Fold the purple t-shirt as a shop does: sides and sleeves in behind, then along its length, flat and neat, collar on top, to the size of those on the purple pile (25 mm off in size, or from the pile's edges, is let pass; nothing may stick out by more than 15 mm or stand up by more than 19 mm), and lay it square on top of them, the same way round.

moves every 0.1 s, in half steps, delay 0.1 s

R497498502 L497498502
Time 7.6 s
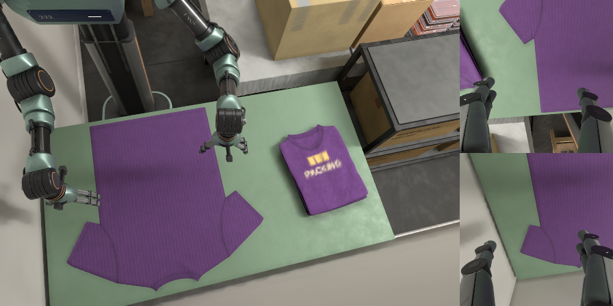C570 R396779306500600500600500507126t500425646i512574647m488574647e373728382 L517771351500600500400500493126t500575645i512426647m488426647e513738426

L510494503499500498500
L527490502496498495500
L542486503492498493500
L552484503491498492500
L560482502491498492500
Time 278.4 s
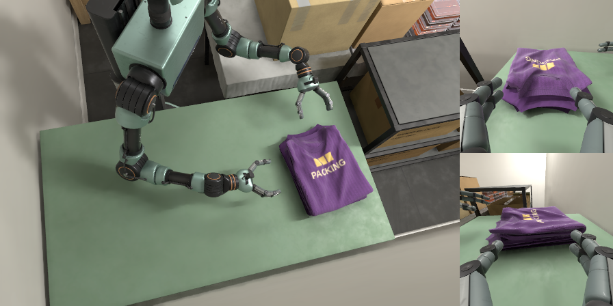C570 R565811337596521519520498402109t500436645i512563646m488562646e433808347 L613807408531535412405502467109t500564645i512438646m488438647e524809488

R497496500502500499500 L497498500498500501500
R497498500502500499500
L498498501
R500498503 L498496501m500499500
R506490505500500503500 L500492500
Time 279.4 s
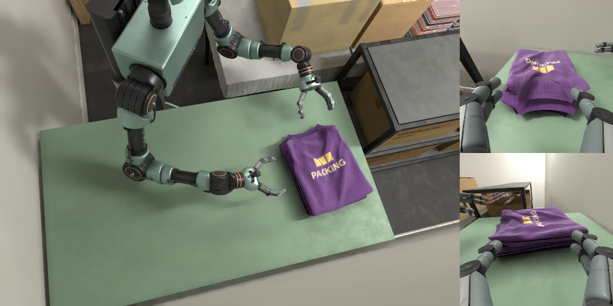C570 R571805339594526520521500402113t500434645i512565646m488564646e441810348 L614803406531536412406500467113t500566645i512435647m488436647e526808486

R528466511497498510500t500499500 L504476492504498502500t500501500i500499500
R530466510497498510500t500498500i500501500 L504476492504498502500t500502500i500498500m500498500
R533464510497498510500 L506472491504500502500i500499500
R536462511497498512500t500498500i500502500m500501500 L507472492504500502500t500502500i500499500m500498500
R536462511497498512500 L507472492504500502500i500499500
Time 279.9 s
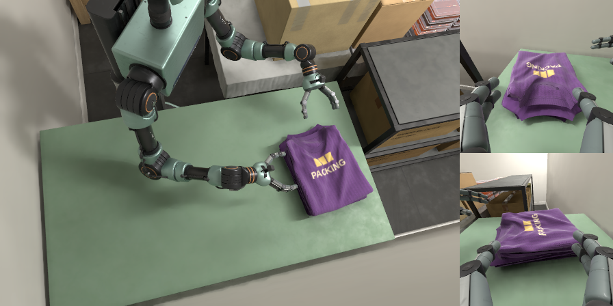C570 R580797341591536521523499403117t500432645i512566646m488566646e458810350 L616797404531540414406500466118t500568645i512433646m488433647e531806482

R534460512497498510500t500499500i500502500m500502500 L506474491503500500500t500501500i500498500m500498500
R535460513497498510500 L506472491503500500500
R537460512497498512500t500498500i500502500m500502500 L506470491506500501500t500501500i500498500m500499500
R538460511497498512500 L506470491506500501500m500499500
R537460512497498512500t500498500i500502500m500502500 L506472491504500502500t500502500i500499500m500499500
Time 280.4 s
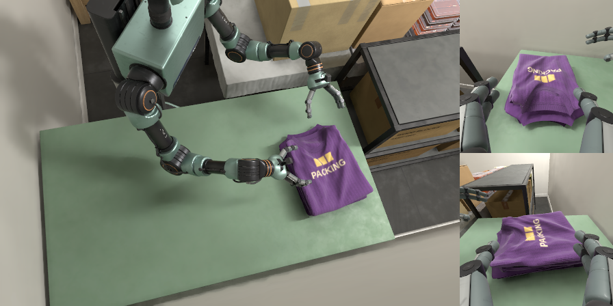C570 R590787344586545522525499403123t500429645i512569646m488569646e477806354 L618790401531544415406500466122t500570645i512430646m488431647e535802477

R536462511496498511500i500501501 L506474491504500502500m500499500
R534462512497498510500t500499501i500502501m500502501 L506474491504498502500t500502500i500499500m500498500
R531464511497498510500 L504474492m500499500
R531462511497498510500t500499500i500501500 L504472492503500500500t500501500i500498500m500499500
R530468510497498510500 L504476492506500501500m500499500
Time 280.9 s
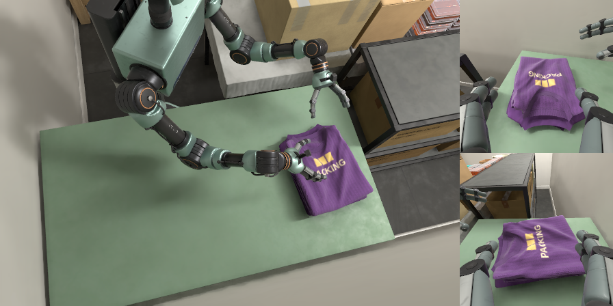C570 R599778346581554522527499404126t500428646i512572647m488572647e494797357 L620784399530547417406500465126t500572645i512429646m488429647e539798473

R529468508497498510500t500499500i500501500m500501500 L504476492t500501500
R526470508499498508500t500499500 L504480492503500500500m500499500
R522472509498500507500t500499500 L504480495503500500500i500499500m500499500
R520476507498500507500t500499500 L502482496
R518480507 L502484496501500502500
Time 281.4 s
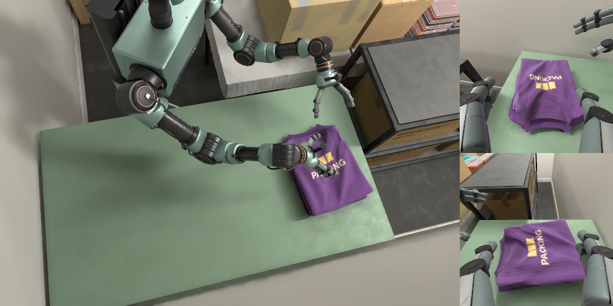C570 R606772348576561522528500404126t500426645i512573647m488573647e505787358 L621779397530549418406500465126t500574645i512427646m488427646e542795469

R508488504500500503500 L500490497
R501494502
hold
hold
R494504505498498494500t500503500i500497500m500497500 L498500497497500500500t500498501i500502501m500501501
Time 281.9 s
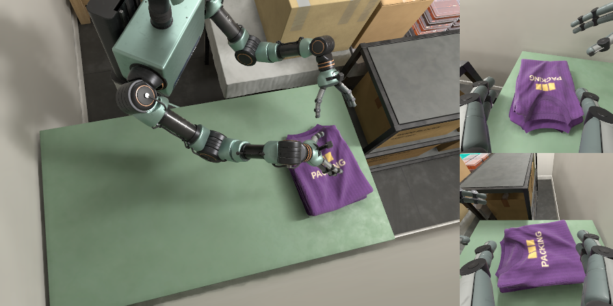C570 R608770349576562522528500404126t500426646i512573647m488573647e507785359 L622778396530550419406500465126t500574645i512427646m488427646e543794469

R490510510496496491500t500504501i500497501m500497501 L500504493494498499500t500495502i500504502m500504502
R488512511496496488500t500503500i500497500m500497500 L499508488493498500500t500496500i500504500m500504500
R487514512495494486500t500501500i500499500m500499500 L499508488491500502500t500496500i500505500m500504500
R487518512494494485500t500504501i500497501m500497501 L499510488490500500500t500497499
R485518514495494484500t500504499i500496499m500496499 L499510488490498500500t500497500i500504500m500503500
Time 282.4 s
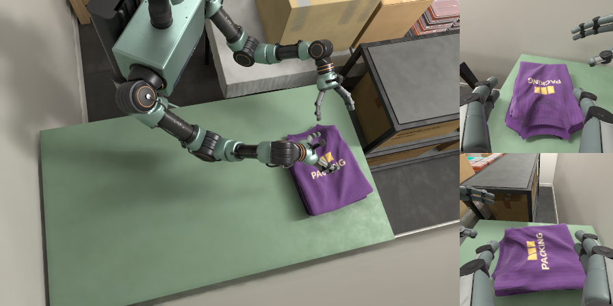C570 R606774351581554523532492405122t500430646i512569647m488569647e501792361 L622780393530544416406497465119t500568646i512433647m488432647e541796469

R484520515495494484500 L498512487490498500500t500497500i500504500m500504500
R485522514494494482500t500506499i500494499m500494499 L499514486490498500500t500497500i500504500m500507500
R485524514494494482500t500503500 L499514486490498500500i500504500m500503500
R485526514494494482500t500506500i500495500m500495500 L499516486488498501500t500494500i500504500m500503500
R485526514494496485500t500502500i500495500m500495500 L498518487490500500500t500498500i500504500m500503499
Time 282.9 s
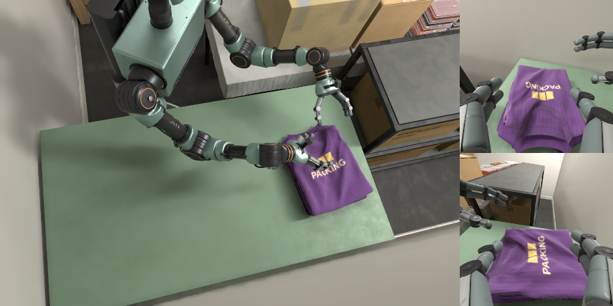C570 R603780355587543524534483408109t500436646i512562647m488562647e493800365 L622784390531537413407493464109t500564646i512438647m488438647e539798468

R486528515494496485500t500506500i500495500m500495500 L498518487490500500500t500494500i500504500m500507499
R488530514496494485500t500503500i500495500m500495500 L500518487491498502500t500498500i500504500m500503500
R488530511496494485500i500495500m500495500 L500520490491498502500t500494500i500504500m500504500
R489530508495496486500t500502500i500496500m500496500 L500522490493500500500t500493500i500504500m500505500
R490530510496496488500t500502500i500497500m500497500 L498522491492500499500t500494500i500504500m500507500
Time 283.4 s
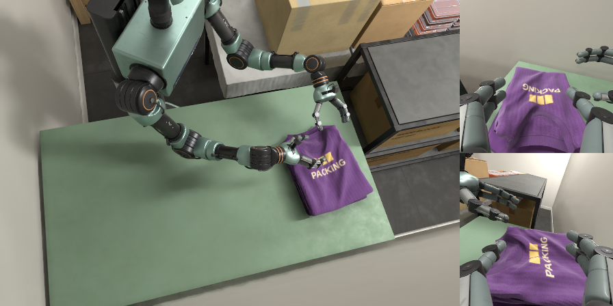C570 R600787358591533526536474410096t500442646i512555646m488555646e483807369 L622790386532530410407489464097t500557646i512444647m488443647e536800468

R490530510497496490500t500503500 L500522493493498500500t500493500i500504500m500504500
R492530509497496492500t500499500 L500522493494498499500t500500499i500504500m500505500
R492530506497498492500t500503500i500496500m500496500 L498522494496500501500t500500499i500504500
R494530505498498494500t500502500i500499500m500499500 L496522495496500501500t500500499i500504500
R494530505499498496500t500504500i500498500m500498500 L499522498t500497500
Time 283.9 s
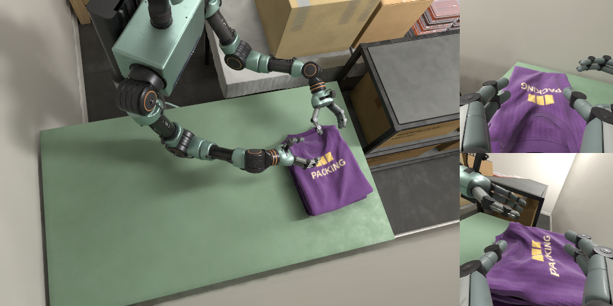C570 R598797360592526528536468412090t500445646i512552646m488552646e475811372 L623796384532525409408487464085t500552645i512450647m488451647e533801468

R495528504498498497500t500501500i500501500m500501500 L499520498t500498501m500503500
R497528502 L499520498t500498501m500501500
R498528501 L499520498t500498501i500502500m500502500
R498526501i500501500m500501500 L500520500t500499500i500501500m500499500
R498524501 L498518501
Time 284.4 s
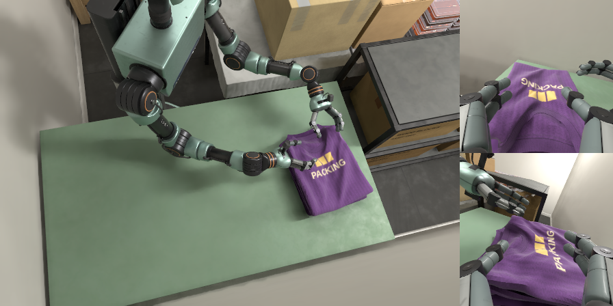C570 R598804361592525529536467413089t500446646i512552646m488552646e473812373 L623802383532525409408487464080t500549646i512452647m488453647e532802468

R498522501 L500520503
R498520501 L500518503
R498520501 L500516503
R498516501 L498512501
R498510501 L498510501
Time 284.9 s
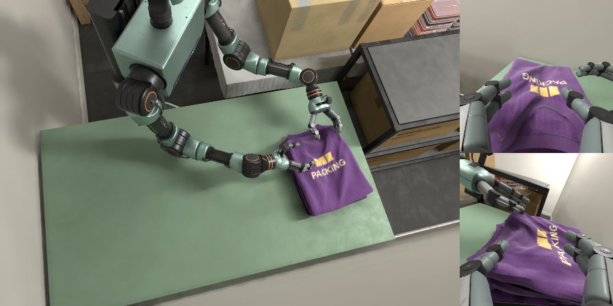C570 R598810361592525529536466413089t500446646i512552646m488553646e471812373 L623807384532525409408487464080t500549646i512452647m488452647e532802468

R497506500 L500508500
R497504500 L501508502
R498504501 L502508503
R498506501 L504508505
R497508502 L505508504
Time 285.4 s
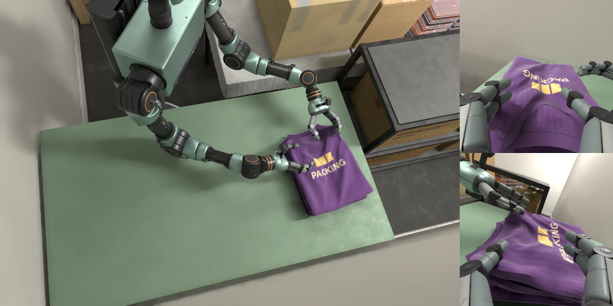C570 R598812361592525529536467413089t500446646i512552646m488553646e471812373 L624810384532525409408487464080t500549646i512452647m488452647e532802469

R497508502 L506508505
R498508501 L508510507
R497506500 L510510507
R494508499 L509508506
R493508500 L508508507
